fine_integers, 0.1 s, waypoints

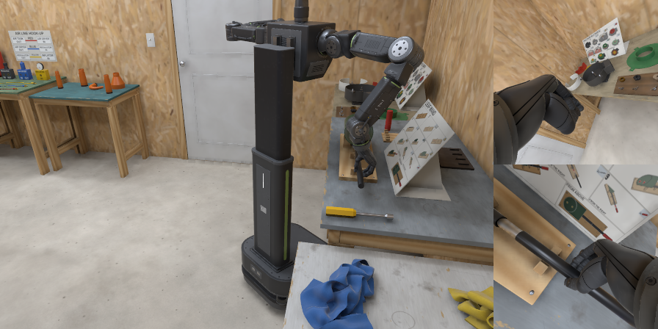R -39 -459 938, -14 32 -94, 65 -69 -33, 15, tips 12 22 105, 18 50 105, 3 49 105, -11 49 102, -23 48 92. L 462 438 1252, 21 0 -98, -98 0 -21, 0, tips 17 -37 68, 15 -38 104, 5 -36 63, -9 -34 55, -19 -32 50. Base. Camera -1138 -1238 1595, 52 74 -43, 81 -59 -3
-3912,-45918,93796,-25990,-10010,177,1547,1241,2182,10459,1790,5050,10531,345,4928,10549,-1120,4877,10195,-2310,4804,9174,46153,43834,125194,-21041,21093,-2245,0,1731,-3692,6772,1512,-3817,10389,485,-3615,6266,-864,-3393,5532,-1905,-3217,5047,0,0,0

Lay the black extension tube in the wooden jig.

-3351,-45509,93878,-25988,-10029,196,48,1371,3781,10033,1736,4142,10217,324,4502,10305,-1071,4819,10141,-2410,4704,9174,46092,43859,125209,-21069,21109,-2191,0,1734,-3746,6783,1479,-4002,10487,488,-3576,6312,-865,-3394,5523,-1903,-3218,5040,26,-16,1
